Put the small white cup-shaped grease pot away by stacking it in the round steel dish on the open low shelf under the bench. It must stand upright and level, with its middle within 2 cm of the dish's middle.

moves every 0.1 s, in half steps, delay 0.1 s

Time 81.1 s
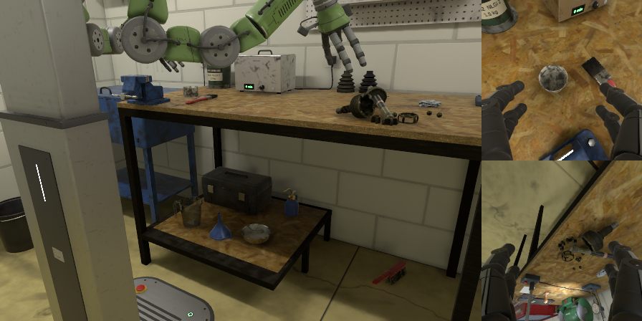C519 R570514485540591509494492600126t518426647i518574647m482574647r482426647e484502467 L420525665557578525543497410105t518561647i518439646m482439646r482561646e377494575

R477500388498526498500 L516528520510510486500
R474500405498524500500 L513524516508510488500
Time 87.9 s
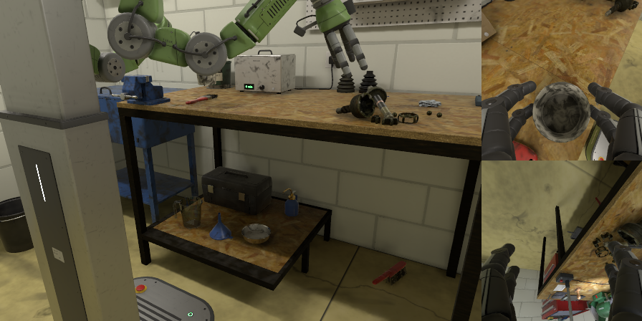C519 R565514461542591501513493599126t518426647i518574647m482574647r482426647e478505460 L466526595571570499497501400072t518544647i518456647m482456647r482544647e386515538

L489496390498516500500m500504500
L481496390498516500500
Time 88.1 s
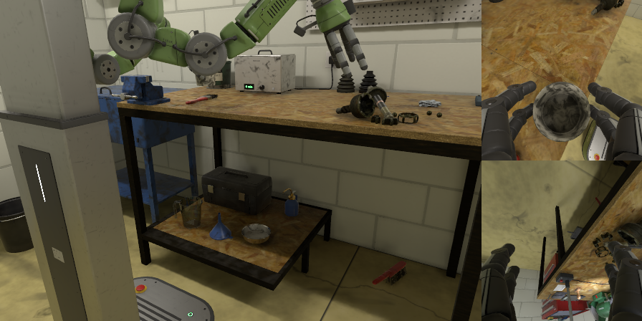C519 R565514462542591501513493599126t518426647i518574647m482574647r482426647e478505460 L465525580571571494491501400072t518544647i518456647m482456647r482544647e382517528

L475494391498514500500e463510437
L467494392498514498500e459508436
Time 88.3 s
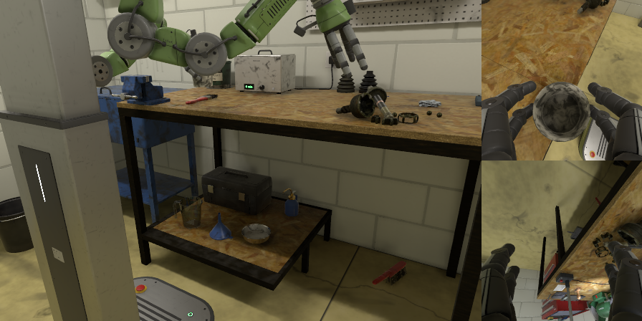C519 R565514462542591501513493599126t518426647i518574647m482574647r482426647e478506460 L463525569570571491486501401072t518544647i518456647m482456647r482544647e378518521

L460498395498516498500e453504437
L459504405498514500500m500504499r500496499e451502437
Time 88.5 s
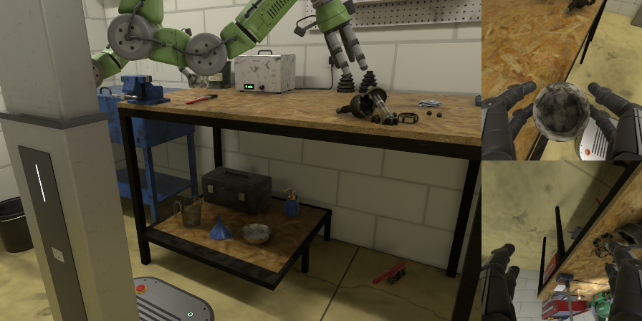C519 R565514461542591501513493599126t518426647i518574647m482574647r482426647e478506460 L459524558570570487482501402072t518544647i518456647m482456647r482544647e372519514

L464520419
L471524440
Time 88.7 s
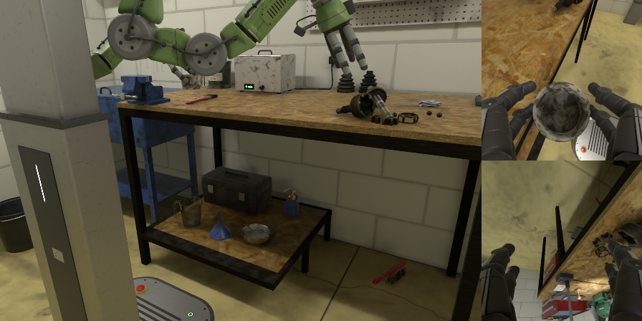C519 R565514461542591501513493599126t518426647i518574647m482574647r482426647e478506460 L456525551570570486479501402072t518544647i518456647m482456647r482544647e370519511

L485516470
L495506493500502500500
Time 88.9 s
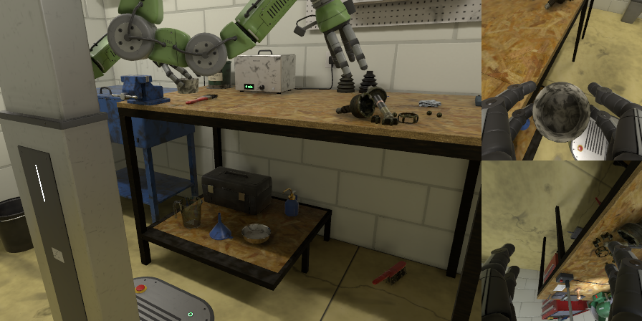C519 R564514461542591501513493599126t518426647i518574647m482574647r482426647e478506460 L453527546569570485478501402072t518544647i518456647m482456646r482544646e365519506

hold
L498500500
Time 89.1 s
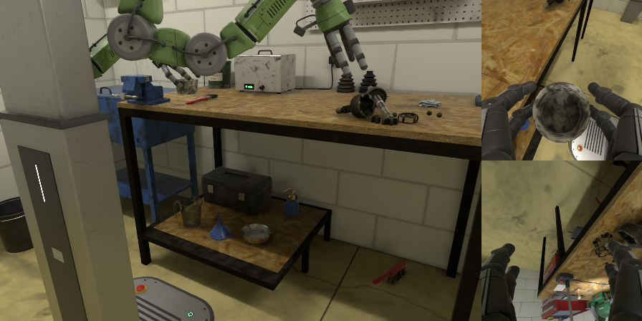C519 R564514461542591501513493599126t518426647i518574647m482574647r482426647e478506460 L453528546569571485478501402072t518544647i518456647m482456646r482544646e364519505

Lm500504500
hold
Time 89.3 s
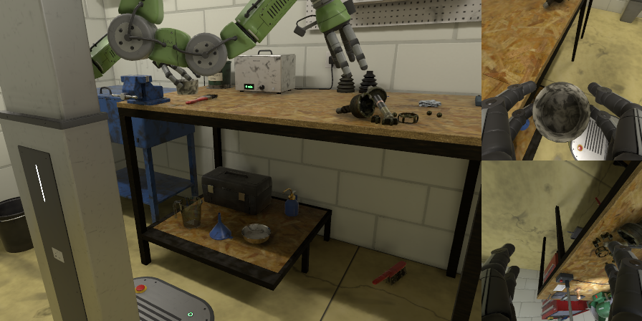C519 R565514462542591501513493599126t518426647i518574647m482574647r482426647e478506460 L453528546569571485478501403072t518544647i518456647m482456646r482544646e364519505

R498500498 L498500498r500496500
R498506498 L498506500e502510502
R498514498 L498516500e502518502
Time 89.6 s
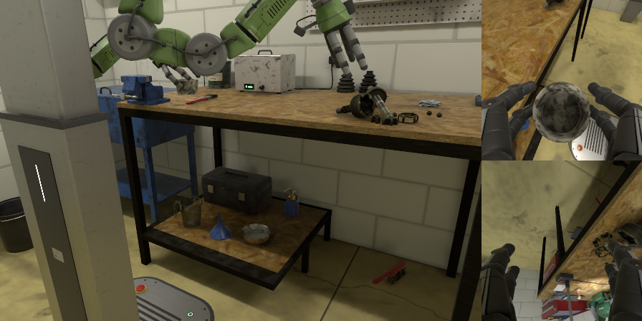C519 R565514461542591501513493599126t518426647i518574647m482574647r482426647e478506460 L453528546569571485478501403072t518544647i518456647m482456646r482544646e364519505

R498524500e500524500 L498524500e502528502
R498530500e500532500 L498530500e500534502
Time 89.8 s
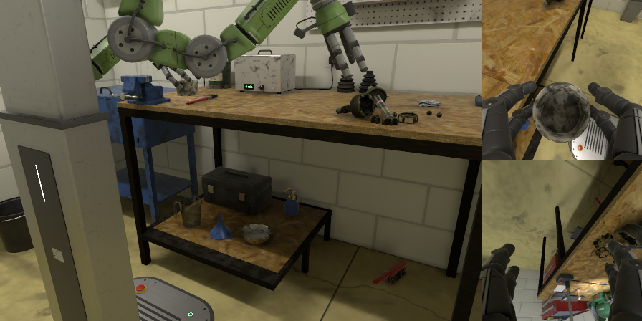C519 R564516461542591501513493599126t518426647i518574647m482574647r482426647e478507460 L453530546569571484478500403072t518544647i518456647m482456646r482544646e364521505

R498540500e500540500 L498540500e500542502
R498546498e500548500 L498548498e500550500
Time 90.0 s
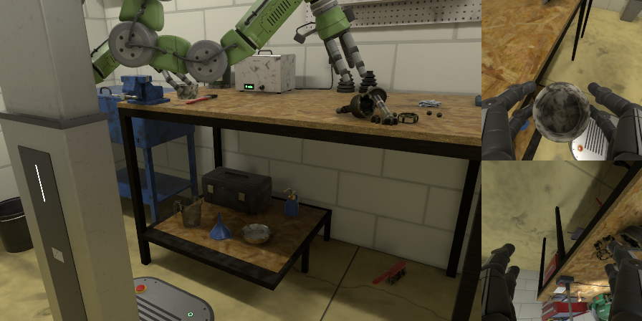C519 R565520461542591501513493599126t518426647i518574647m482574647r482426647e478513460 L453534546569571484478500403072t518544647i518456647m482456646r482544646e364527505

R498552498e500554500 L498552498m500504501e500552500
R498558498e498558500 L498558500e498554498
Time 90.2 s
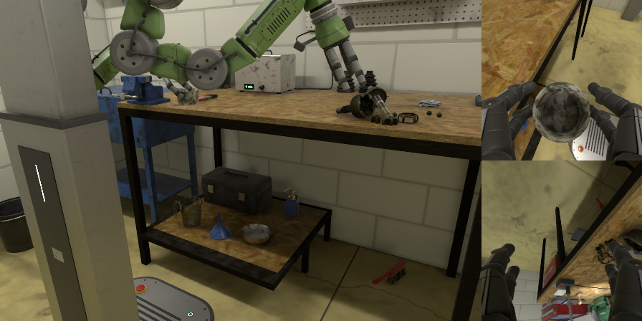C519 R565525461542591501513493599126t518426647i518574647m482574647r482426647e478518460 L453539546569571485478501403072t518544647i518456647m482456646r482544646e364533505

R498556500e498554500 L498558500e498552498
R498552500e498550500 L498552500e500550498
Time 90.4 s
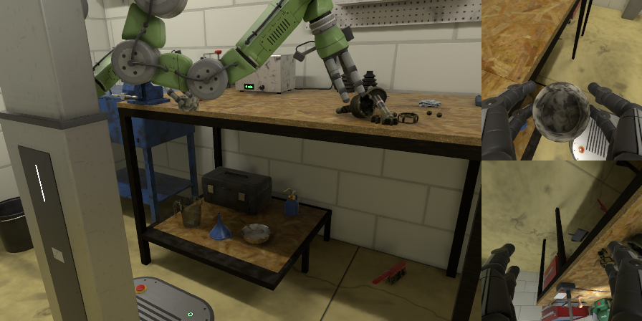C519 R565530461542591501513493599126t518426647i518574647m482574647r482426647e478521460 L453544546569571484478500403072t518544647i518456647m482456647r482544646e364535505

R498546500e500548500 L498546498r500496501e500546500
R498546498e500548500 L498546498e500546500
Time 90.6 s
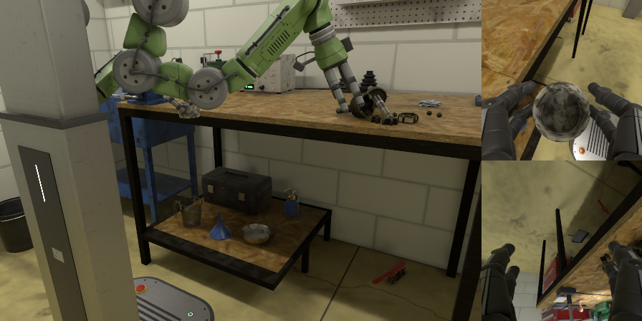C519 R565535461542591501513493599126t518426647i518574647m482574647r482426647e478527460 L453550546569571485478501403072t518544647i518456647m482456647r482544646e364540505

R498544498e500546500 L498546498e500546500
R498544500e500546500 L498546500m500504499e500546500
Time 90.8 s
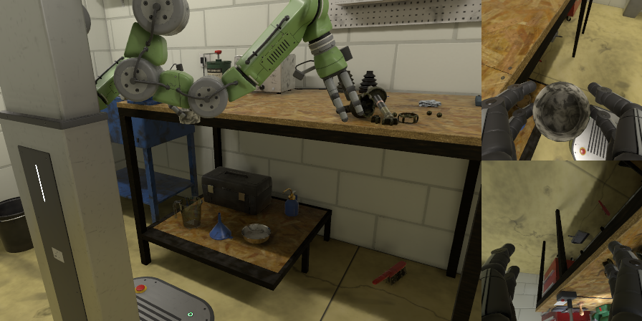C519 R565540461542591501513493599126t518426647i518574647m482574647r482426647e478532460 L453554546569571484478500403072t518544647i518456647m482456647r482544647e364545505

R498546500e500546500 L498546500e500546500
R498544500e500546500 L498544500r500496499e500546500
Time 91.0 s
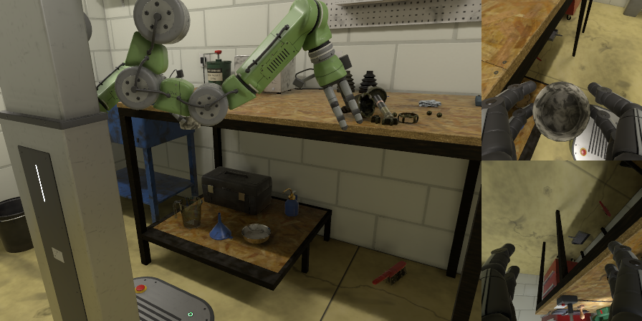C519 R565546461542591501513493599126t518426647i518574647m482574647r482426647e478539460 L453561546569571485478501403072t518544647i518456647m482456647r482544647e364552505

R498544498e500546500 L498544498e500546500
R498544500e500546500 L498546498e500546500
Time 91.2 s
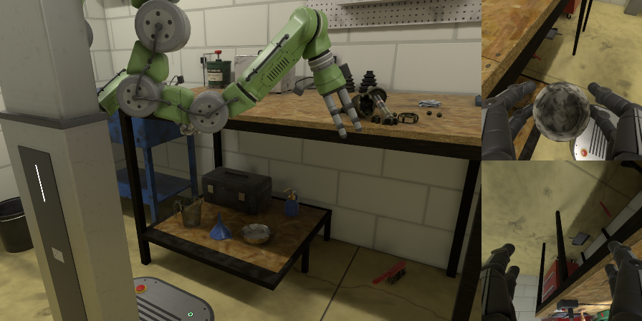C519 R565550461542591501513493599126t518426647i518574647m482574647r482426647e478541460 L453564546569571484478500403072t518544647i518456647m482456647r482544647e364555505

R498542500e500546500 L498544498e500546500
R498544500e500546500 L498544500e500546502
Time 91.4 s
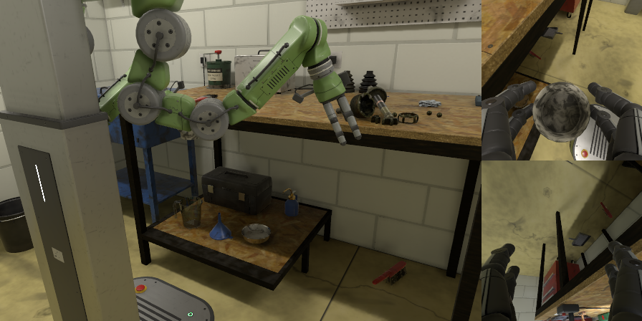C519 R565556461542591501513493599126t518426647i518574647m482574647r482426647e478548460 L453570546569571485478501403072t518544647i518456647m482456646r482544647e364562505

R498544498e500546500 L500544500e500546502
R498546498e500546500 L500546500e500546500
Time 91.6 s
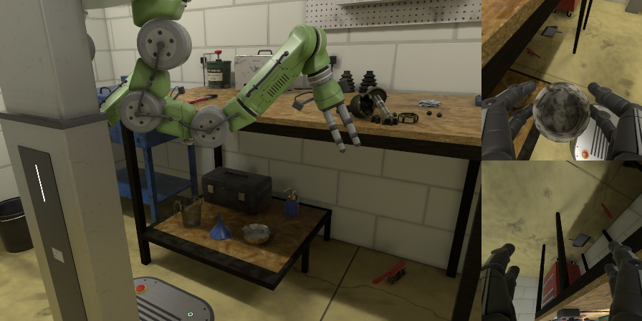C519 R565559461542591501513493599126t518426647i518574647m482574647r482426647e478551460 L453574546569571485478501403072t518544647i518456647m482456646r482544646e364564505

R498544498e500546500 L498546500e500546500
R498542500e500544500 L498544500e500546500
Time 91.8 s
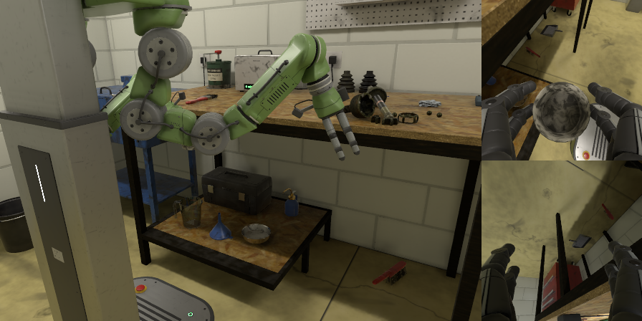C519 R564564461542591501513493599126t518426647i518574647m482574647r482426647e478556460 L454578546569571485478500403072t518544647i518456647m482456646r482544646e364569505

R498542500e502544500 L498542498e500544500
R498542500e500544500 L498542498e500544500
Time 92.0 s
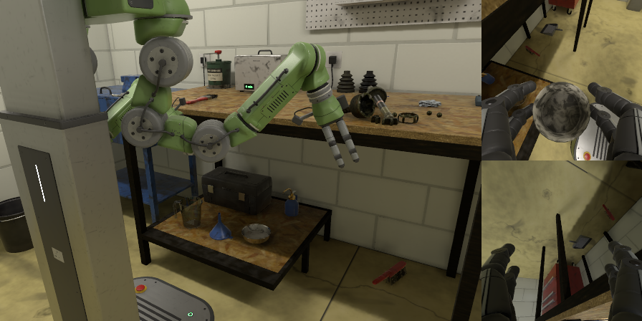C519 R564570461542591501513493599126t518426647i518574647m482574647r482426647e478562460 L454584546569571485478501403072t518544647i518456647m482456646r482544646e364576505

R498542498e500544500 L498544498e500544500
R498544498e500544500 L498546500r500495500e500546500
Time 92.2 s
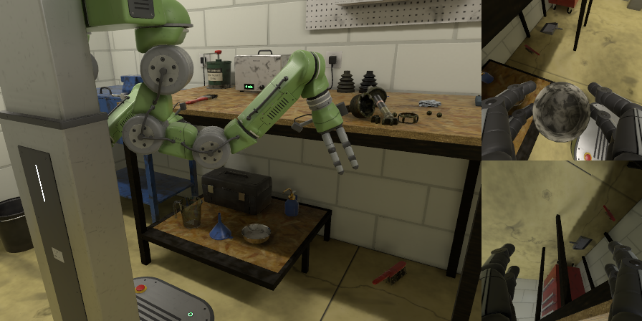C519 R564575461542591501513493599126t518426647i518574647m482574647r482426647e478567460 L453589546569571484478500403072t518544647i518456647m482456646r482544646e364581505

R498544500e500544500 L498544500e500544500
R498542500e500544500 L498542500e500544500
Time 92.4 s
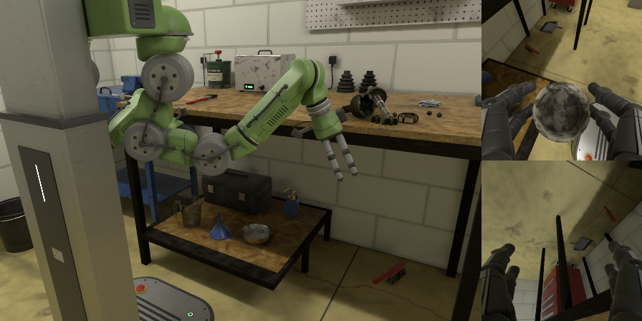C519 R564578461542591501513493599126t518426647i518574647m482574647r482426647e478569460 L453592546569571485478501403072t518544647i518456647m482456646r482544647e364583505

R498540500e502542500 L498540500e500542500
R498536498e502538500 L498536500e502540502
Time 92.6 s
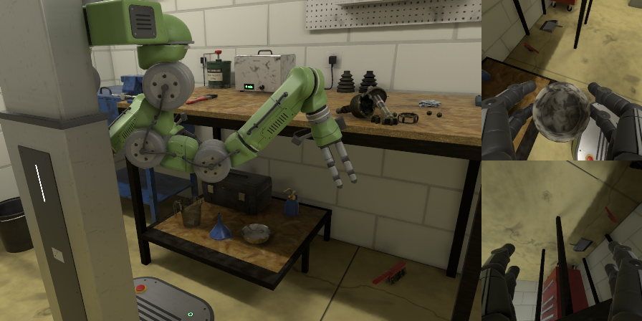C519 R564584461542591501513493599126t518426647i518574647m482574647r482426647e478576460 L453598546569571484478500403072t518544647i518456647m482456646r482544647e364590505

R498528500e504532499 L500528498e503536504
R500518500e504522499 L500520498e503528504
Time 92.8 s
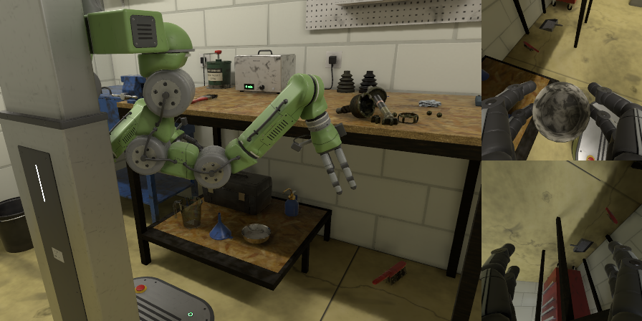C519 R564587461542591501513493599126t518426647i518574647m482574647r482426647e478578460 L453601546569571484478500403072t518544647i518456647m482456646r482544647e364592505

R500510500e502512500 L498512500r500496500e502516502
L498504500
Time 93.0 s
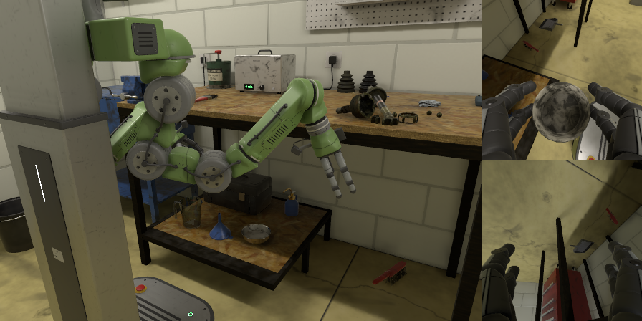C519 R565589462542591501513493599126t518426647i518574647m482574647r482426647e478581460 L453604546569571484478500403072t518544647i518456647m482456646r482544647e364596505

hold
hold
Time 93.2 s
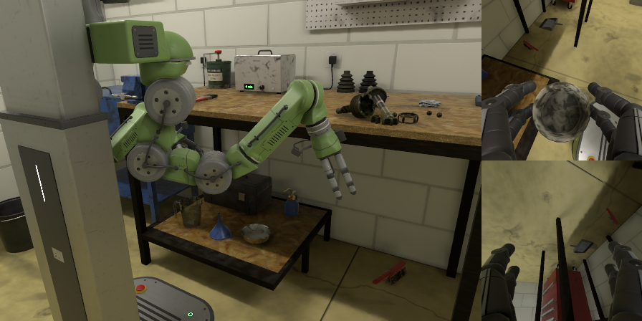C519 R564589461542591501513493599126t518426647i518574647m482574647r482426647e478581460 L453604546569571484478500403072t518544647i518456647m482456646r482544647e364596505

hold
R498500498e500502500 Le500502500
R498506498e500508500 L498506500m500505500e500506500
R498512500e500514500 L498514500e500514500
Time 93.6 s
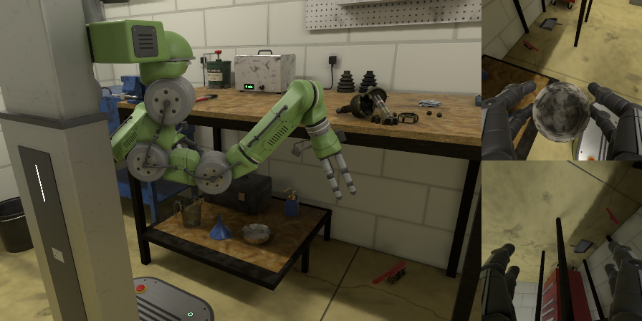C519 R564590461542591501513493599126t518426647i518574647m482574647r482426647e478581460 L453604546569571484478500403072t518544647i518456647m482456646r482544647e364596505

R498520500e500522500 L498522500e500522500
R498528500e500528500 L500528500e500528500
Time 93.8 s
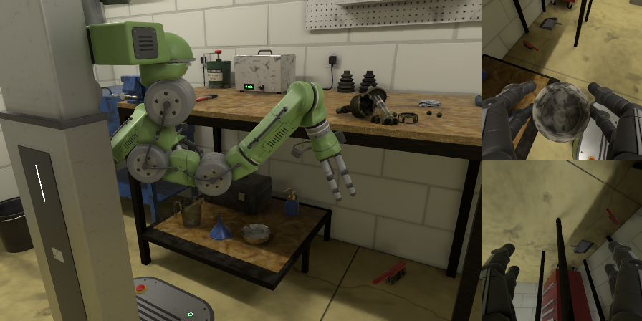C519 R564591461542591501513493599126t518426647i518574647m482574647r482426647e478583460 L453605546569571484478500403072t518544647i518456647m482456646r482544647e364597505

R498536498e500536500 L500536498e498532498
R500542500e498542500 L498544498e497538496
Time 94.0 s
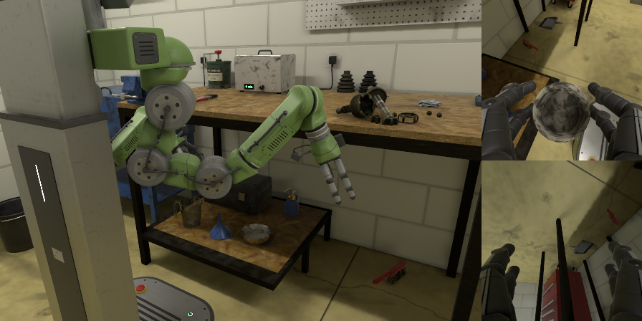C519 R564594461542591501513493599126t518426647i518574647m482574647r482426647e478585460 L453608546569571485478501403072t518544647i518456647m482456646r482544647e364600505

R500544500e498544500 L498544500e498542498
R498544500e500544500 L498544500e500542500
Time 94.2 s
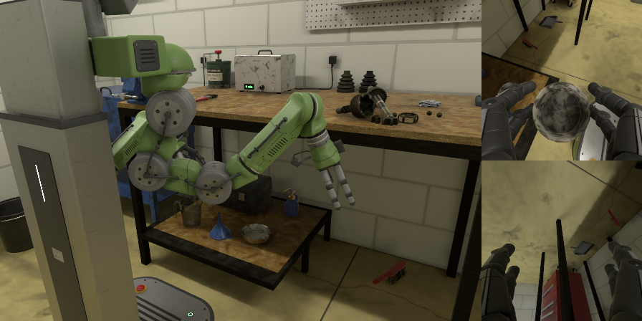C519 R564598461542591501513493599126t518426647i518574647m482574647r482426647e478590460 L453612546569571484478500403072t518544647i518456647m482456646r482544647e364604505

R498542498e500542500 L498542500e500542500
R498540498e500542500 L498542498e500542500
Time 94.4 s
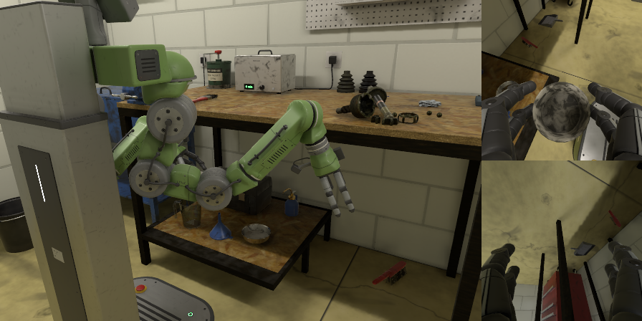C519 R564603461542591501513493599126t518426647i518574647m482574647r482426647e478594460 L453617546569571485478501403072t518544647i518456647m482456646r482544647e364608505

R498540500e500542500 L498540498e500542500
R498540500e500542500 L500540500e500542500
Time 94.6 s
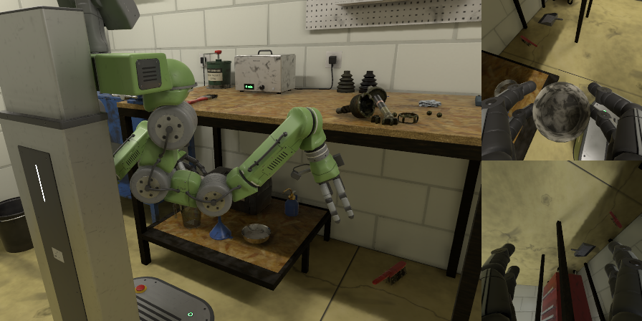C519 R564608461542591501513493599126t518426647i518574647m482574647r482426647e478601460 L453623546569571484478500403072t518544647i518456647m482456646r482544647e364615505

R498542500e500542500 L500542500e500542500
R498540500e500540500 L498540500e500542500
